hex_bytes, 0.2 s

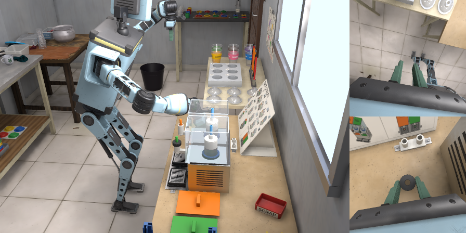R 165 1054 1642, 50 86 -6, -10 0 -99, 39. L -44 691 2255, 0 100 0, -13 0 -99, 25. Base. Camera 1109, -2 50 87, 100 3 0

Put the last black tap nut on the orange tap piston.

7DB82F5DE87D80471DBBA800800800800800800C50800800800
